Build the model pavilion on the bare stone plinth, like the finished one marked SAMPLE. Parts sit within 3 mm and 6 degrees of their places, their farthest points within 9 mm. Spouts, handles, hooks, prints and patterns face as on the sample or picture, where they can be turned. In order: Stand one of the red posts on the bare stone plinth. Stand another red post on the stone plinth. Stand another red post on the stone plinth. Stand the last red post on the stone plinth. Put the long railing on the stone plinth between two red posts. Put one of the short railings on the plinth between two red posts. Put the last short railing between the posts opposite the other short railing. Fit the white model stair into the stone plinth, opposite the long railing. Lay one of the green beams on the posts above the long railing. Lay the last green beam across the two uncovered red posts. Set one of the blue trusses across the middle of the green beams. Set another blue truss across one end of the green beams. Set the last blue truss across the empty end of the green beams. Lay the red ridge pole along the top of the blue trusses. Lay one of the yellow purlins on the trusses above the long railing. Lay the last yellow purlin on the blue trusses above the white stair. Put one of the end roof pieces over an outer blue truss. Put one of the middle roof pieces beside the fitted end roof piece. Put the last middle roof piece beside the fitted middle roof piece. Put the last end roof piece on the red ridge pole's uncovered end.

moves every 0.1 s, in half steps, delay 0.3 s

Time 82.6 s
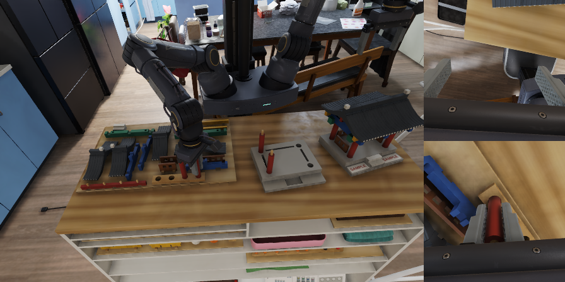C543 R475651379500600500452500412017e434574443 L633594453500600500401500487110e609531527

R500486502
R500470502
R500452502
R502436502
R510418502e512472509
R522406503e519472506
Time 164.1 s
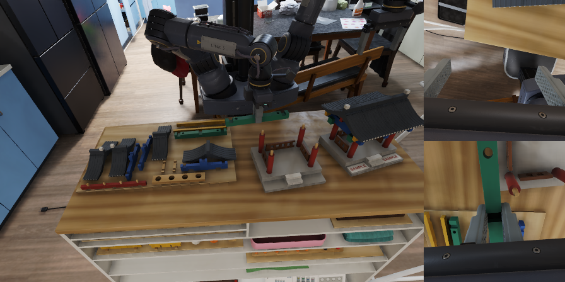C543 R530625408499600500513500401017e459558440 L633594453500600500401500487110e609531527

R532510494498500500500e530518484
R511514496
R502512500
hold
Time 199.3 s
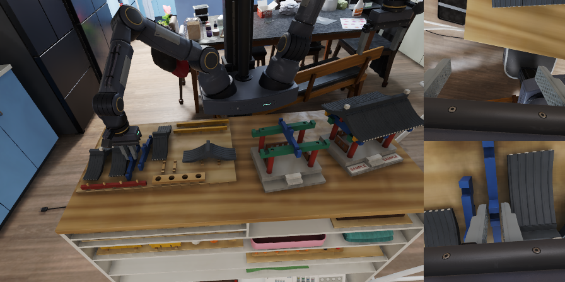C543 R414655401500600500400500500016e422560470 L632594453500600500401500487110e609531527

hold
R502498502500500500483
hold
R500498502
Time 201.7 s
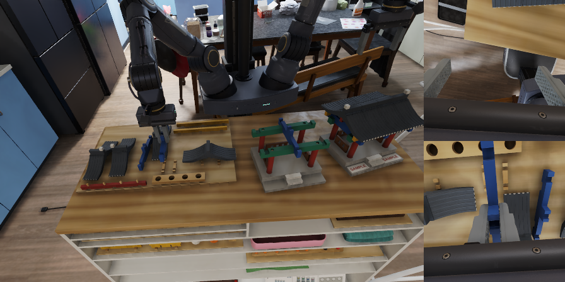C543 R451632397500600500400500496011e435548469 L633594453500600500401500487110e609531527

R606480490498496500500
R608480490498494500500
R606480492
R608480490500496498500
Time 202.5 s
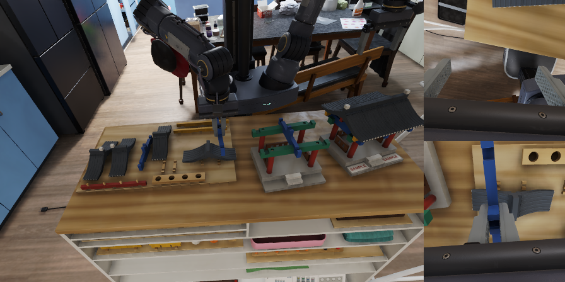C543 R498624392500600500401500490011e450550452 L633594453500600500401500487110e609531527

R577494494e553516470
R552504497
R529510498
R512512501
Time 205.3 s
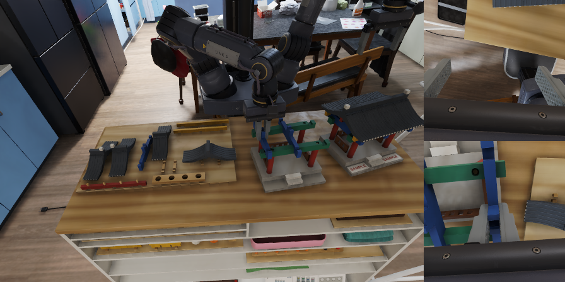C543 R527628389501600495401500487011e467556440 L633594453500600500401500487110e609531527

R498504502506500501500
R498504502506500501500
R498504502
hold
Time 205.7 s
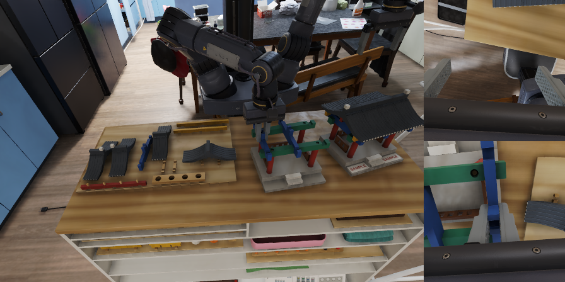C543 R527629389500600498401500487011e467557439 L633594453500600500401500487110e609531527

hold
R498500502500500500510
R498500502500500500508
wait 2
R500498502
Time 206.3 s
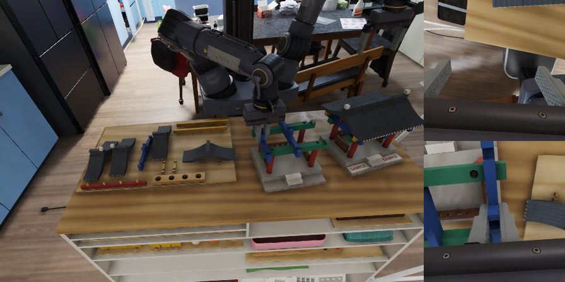C543 R527630389500600500401500487011e468558438 L633594453500600500401500487110e609531527

hold
hold
hold
hold
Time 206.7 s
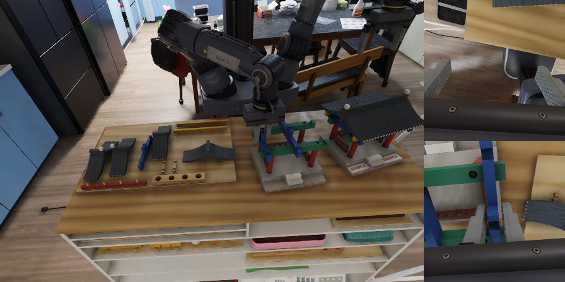C543 R527630388500600500401500487019e468558438 L633594453500600500401500487110e609531527

hold
R500484502
R500470502
R500454502
R498446502e500492508
R491452504
R480470506
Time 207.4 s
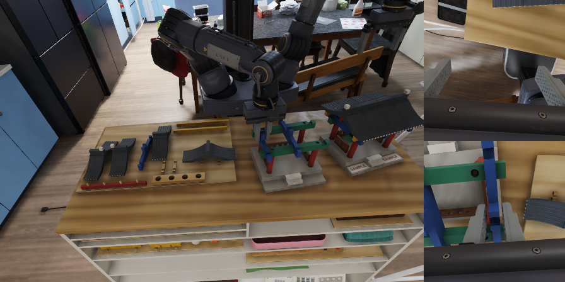C543 R527626388500600500401500487019e468556439 L633594453500600500401500487110e609531528

R452488512
R423502518
R401514522500504500500
R397522523500506500500
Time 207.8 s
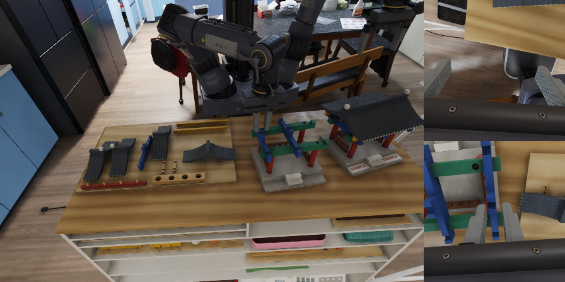C543 R526618389500600500401500487019e467555441 L633594453500600500401500487110e609531528

R395526523500506500500e437486546
R395528525500506500500e441488549
R399526524500506500500e451488549
R397526525500506500500
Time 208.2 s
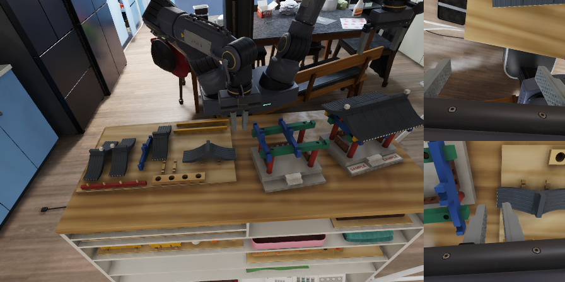C543 R507621393500600500401500489019e455550450 L633594453500600500401500487110e609531527

R397526523500506500500
R395528525500508500500
R395526523500508500500
R397524523500506500500
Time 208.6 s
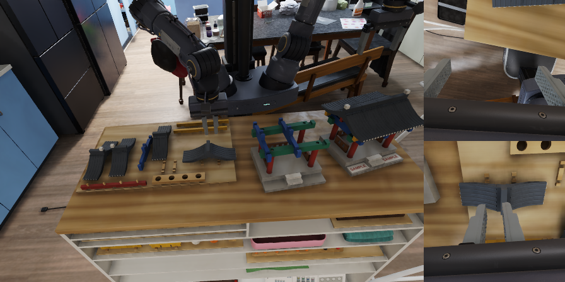C543 R486627398500600500400500494019e443547461 L633594453500600500401500487110e609531527

R399526524502506502500
R399526524502506502500e477502530
R395528525500506500500e475504530
R399526524500506500500e478504526
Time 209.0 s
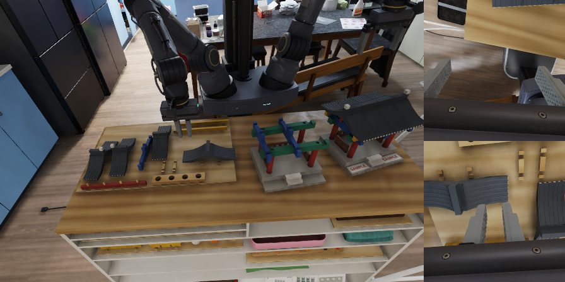C543 R463633402501600500400501499019e438545471 L633594453500600500401500487110e609531527

R401526524500508500500
R410524520
R427518517
R446512513500502502500
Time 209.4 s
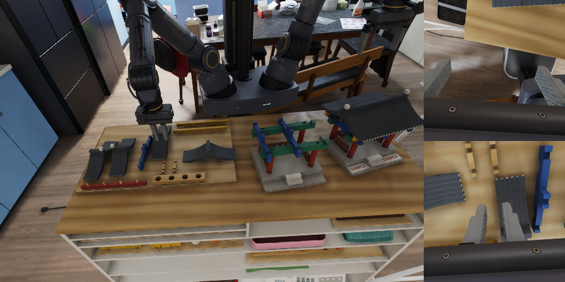C543 R439639408500600500400500504019e432546478 L633594453500600500401500487110e609531527

R467506509
R482504506
R493500505
hold
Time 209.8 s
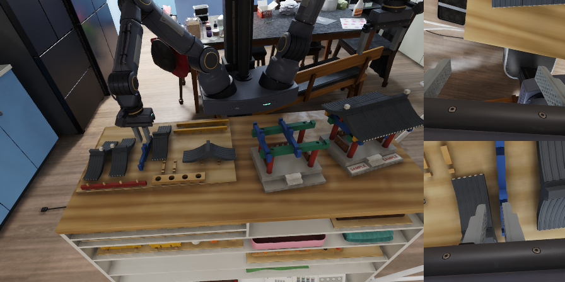C543 R424643411500600500400500506019e430547480 L632594453500600500401500487110e609531527

hold
hold
hold
hold
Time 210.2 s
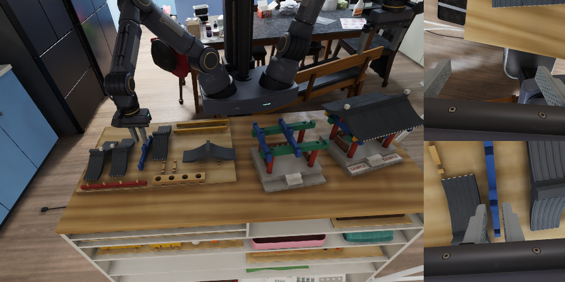C543 R423644411500600500400500506019e430547480 L633594453500600500401500487110e609531527

R502498500
hold
R502498502
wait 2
R502508502
R502522502
R500540502
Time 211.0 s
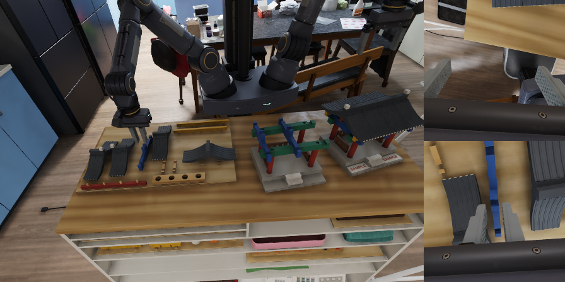C543 R423644411500600500400500506019e430547480 L633594453500600500401500487110e609531527

R500548502
R500546502
R502536502
R500522502
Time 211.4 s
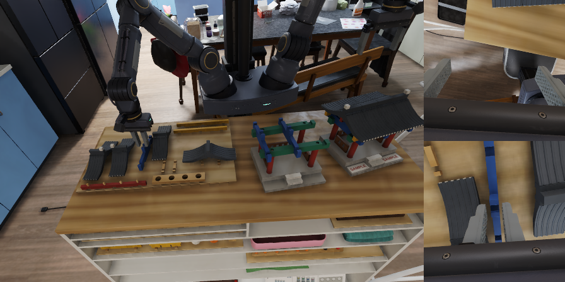C543 R423650411500600500400500506019e428549478 L633594453500600500401500487110e609531527

R499514504e490512498
R500506502
hold
hold
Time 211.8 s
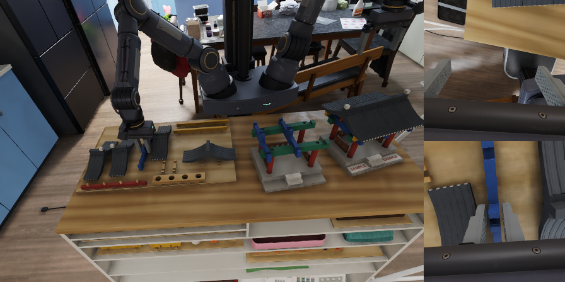C543 R423657411500600500400500506019e426552475 L633594453500600500401500487110e609531527

R502498502500500500480
hold
hold
hold
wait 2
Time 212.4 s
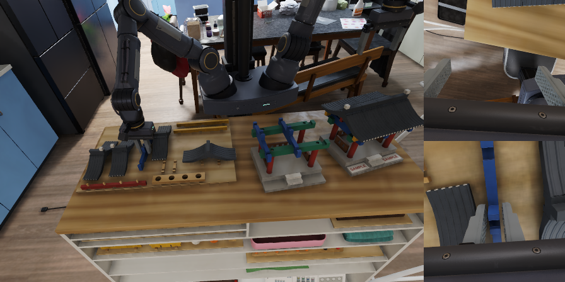C543 R423657411500600500400500507019e425553475 L633594453500600500401500487110e609531527

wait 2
R500484502
R502466502
R503438503
R508414502
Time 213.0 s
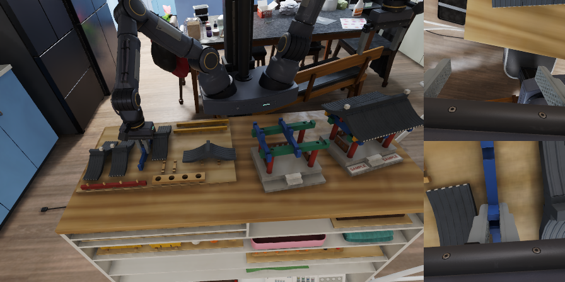C543 R423657411500600500400500506011e425553475 L632594453500600500401500487110e609531527

R527406498
R550410494
R577430494500498500500
R593454493
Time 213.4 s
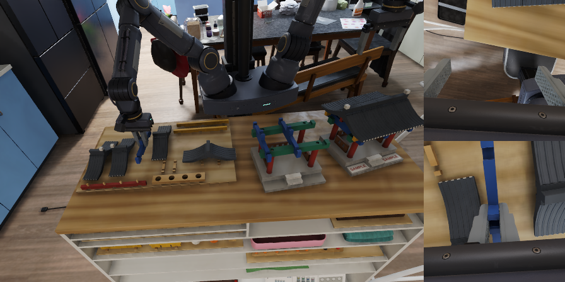C543 R424646411500600500400500507011e429548479 L632594453500600500401500487110e609531527

R602470491500496500500e514492493
R606476490500496498500
R608480490500496498500
R606480490500496500500
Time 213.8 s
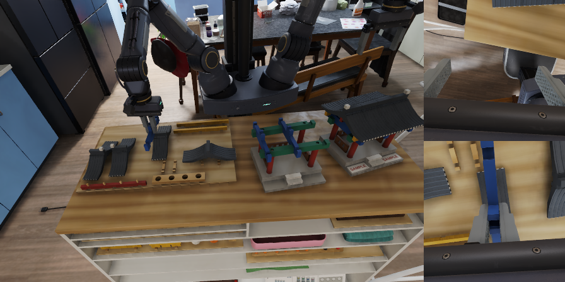C543 R438631409500600500400500506011e437542482 L633594453500600500401500487110e609531527

R606478492500494500500
R606476490
R606478490498496498500
R604480489498494498500e517514450
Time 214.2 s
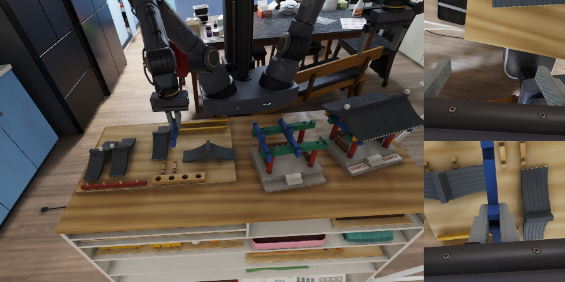C543 R461626407500600500400500503011e439541477 L633594453500600500401500487110e609531527

R606478490500494500500e522518445
R606478490500494500500e533518442
R608478490e541516441
R606476490500496500500
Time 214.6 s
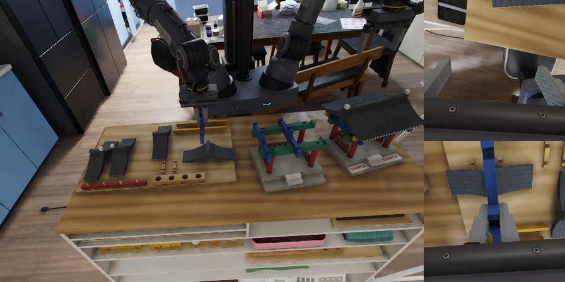C543 R487621404500600500400500498011e444544465 L633594453500600500401500487110e609531527

R606478490500494498500
R606478490498494498500
R604478489498496500500
R606478490500496500500e576524451
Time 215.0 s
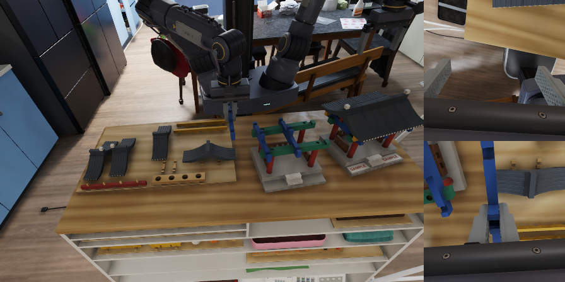C543 R507617402499600500400499495011e452546456 L633594453500600500401500487110e609531527

R608478490500494500500e581528454
R606478490498494500500
R604478491498494500500
R606480492
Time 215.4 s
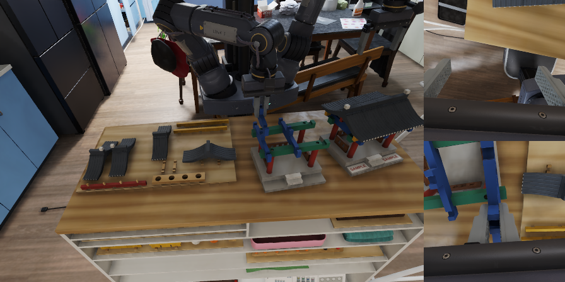C543 R530613399500600500400500492011e467550445 L633594453500600500401500487110e609531527

R604488489
R596502490498498498500
R577532492
R552556497e546540483
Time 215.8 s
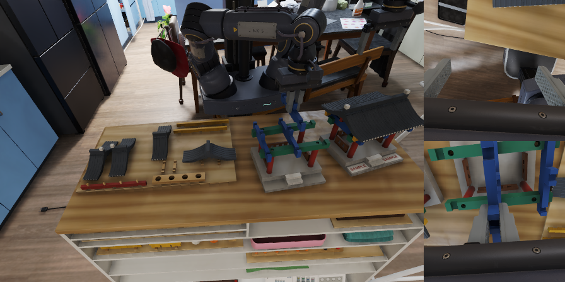C543 R556608396499600500401499488011e493557438 L633594453500600500401500487110e609531528

R527562498
R506550499
R498532502500500500500
R497518503
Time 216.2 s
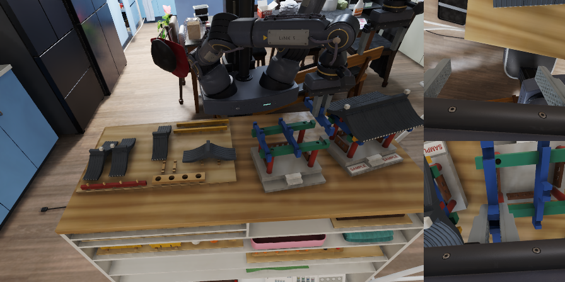C543 R570615394500600500401500487011e504564436 L633594453500600500401500487110e609531528

R498508502
hold
hold
hold
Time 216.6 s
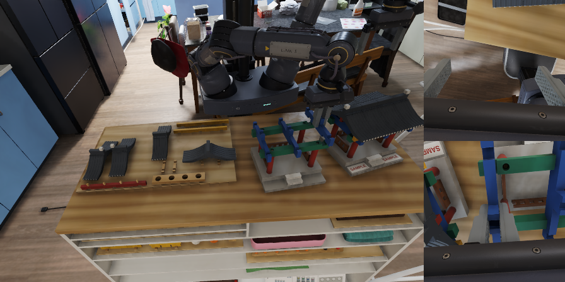C543 R572623394500600500401500487011e504566434 L633594453500600500401500487110e609531528

hold
hold
R495496503
hold
R496498501
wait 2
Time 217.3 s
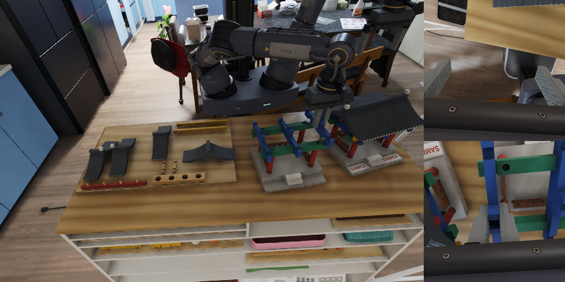C543 R571623394500600500401500487011e504566434 L633594453500600500401500487110e609531528

R497506503494500499500
R497512503490500498500
R495512503492500498500
R498510502
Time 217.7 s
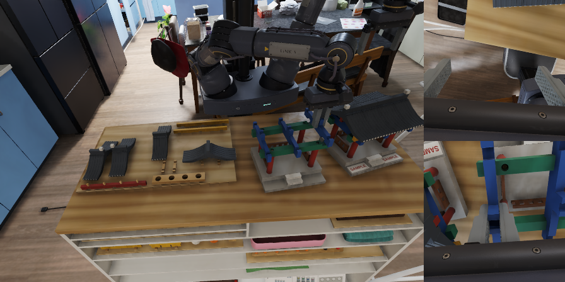C543 R571623394500600500401500487011e503566434 L633594453500600500401500487110e609531528

R498508502
R500508502
R498506502
R498506502
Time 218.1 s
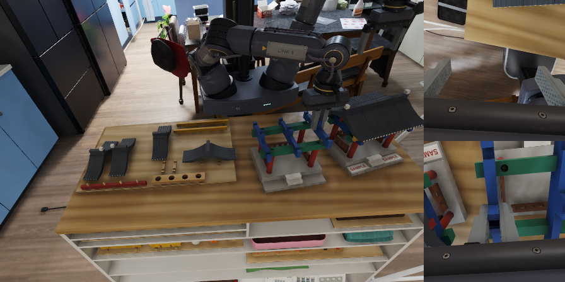C543 R571626394501600495401500487011e501565434 L633594453500600500401500487110e609531528

R496508501
R496510501
R496510501500500500500
R496504501504500501500
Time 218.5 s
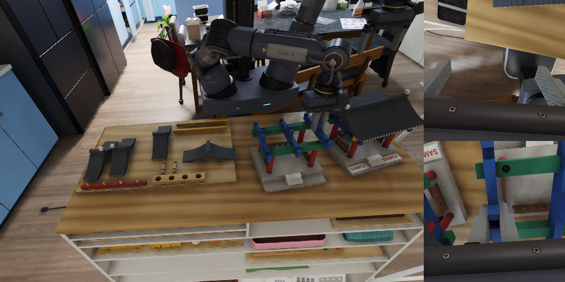C543 R571627394501600496401500487011e501566434 L633594453500600500401500487110e609531528

R496504501506500501500
R496504501506500501500
R496504501504500501500
hold
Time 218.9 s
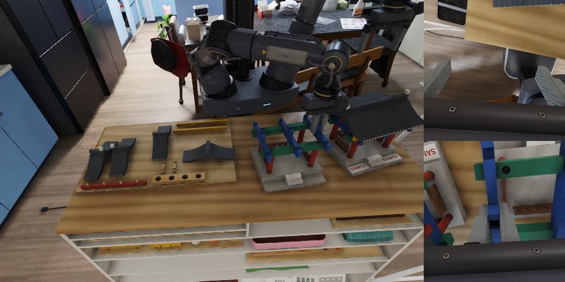C543 R571629394501600497401500487011e501566433 L633594453500600500401500487110e609531527

R496500501
hold
R496500501500500502510
R496500501500500502508
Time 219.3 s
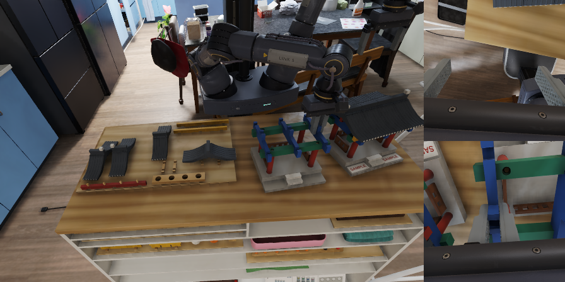C543 R571630394501600500401501487011e502568433 L633594453500600500401500487110e609531528

hold
hold
hold
hold
hold
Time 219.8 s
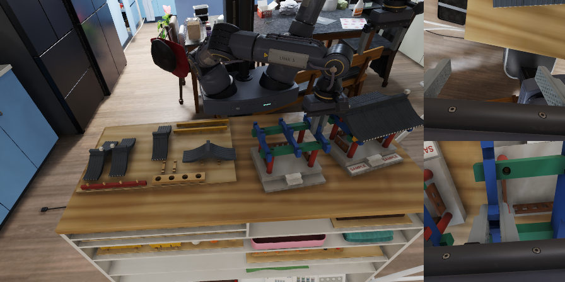C543 R571630394500600500401500487017e503568433 L633594453500600500401500487110e609531528

hold
R498484502
R498468502
R497442503
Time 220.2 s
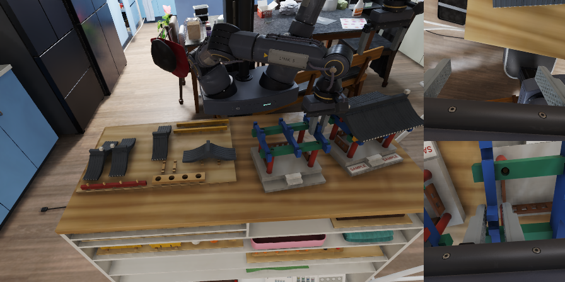C543 R571630394500600500401500487019e503568433 L633594453500600500401500487110e609531528

R495422503500500498506
R482412500e498478512
R460418496e481476510
R430448491500504500500e450474506
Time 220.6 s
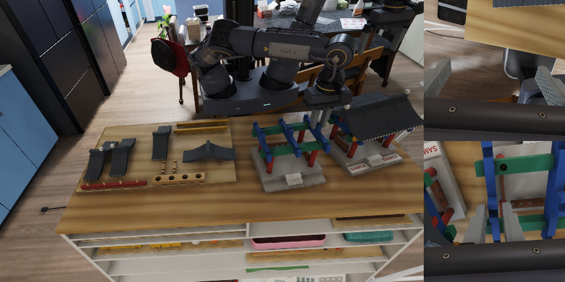C543 R571622394500600500401500487019e503566434 L633594453500600500401500487110e609531528

R408480491500508500500e420474501
R396508490500516500500e408476501
R394522490500524500500e409480507
R394526490500530500500e414484512
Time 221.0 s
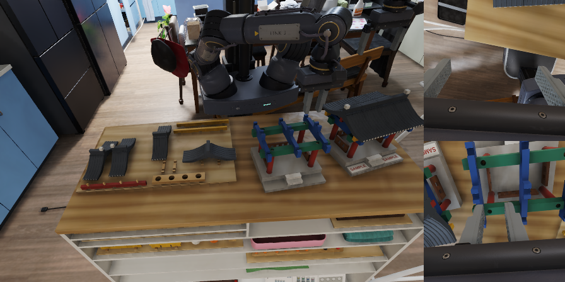C543 R561608393500600500401500489025e498560437 L633594453500600500401500487110e609531528

R394526488500534500500e421484516
R398526489500536500500e428486520
R396526490500536500500e434488523
R394526490500536500500e438490524
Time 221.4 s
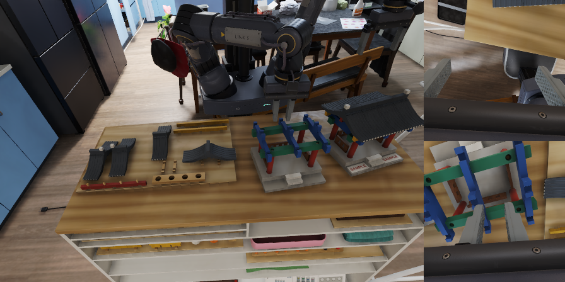C543 R538612390500600500400501508025e478556438 L633594453500600500401500487110e609531527

R396524490500536500500e444492525
R396526488500536500500e450494524
R396526488500538500500e454496523
R398526491500536500500e459496522
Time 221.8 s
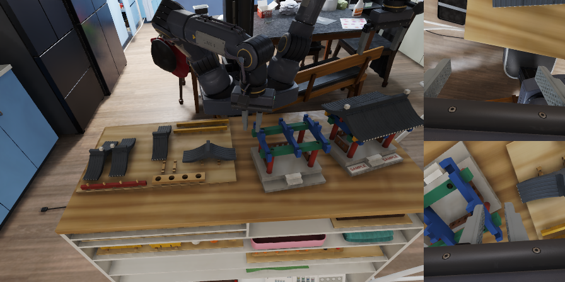C543 R516618388501600500406501534025e463553444 L633594453500600500401500487110e609531527

R396526490500536500500e461498520
R398526489500536502500e465502519
R398526489500536502500
R396526488500536500500
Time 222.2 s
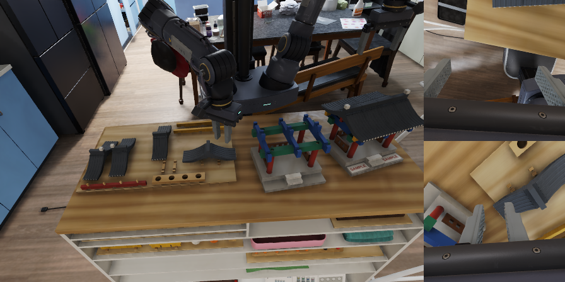C543 R494624385501600500418501558025e453551449 L633594453500600500401500487110e609531527

R398524489500536500500
R396526488500536500500
R396526490500536500500
R396526490500538500500e469520502
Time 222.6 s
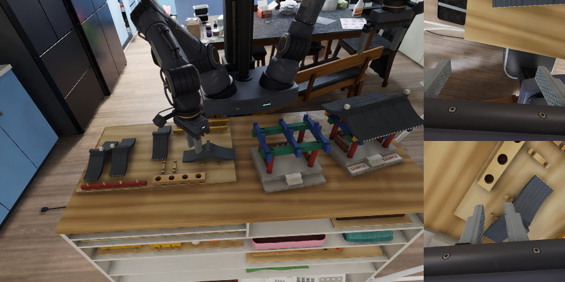C543 R473630382500600500437500577025e446552453 L633594453500600500401500487110e609531527

R400524489500536502500
R396526488500536502500
R398526489500536500500
R396526490500536500500
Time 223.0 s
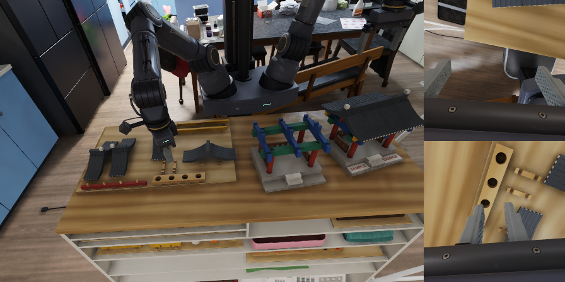C543 R451636380500600500460500592025e440554454 L633594453500600500401500487110e609531527

R398526491498532500500
R402524490498524502500e472542486
R408522491500518502500e473548484
R428518493500512500500
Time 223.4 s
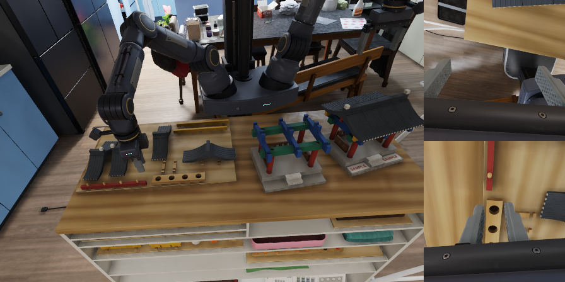C543 R428642377500600500485500599025e435561453 L632594453500600500401500487110e609531527

R450512496
R470506498
R482504500500500502500
hold
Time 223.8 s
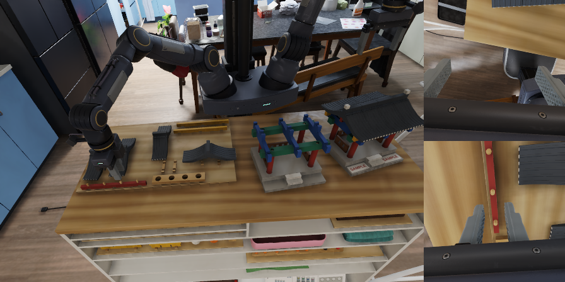C543 R410647375501600500498500600025e429571449 L632594453500600500401500487110e609531527

R498498502
hold
hold
hold
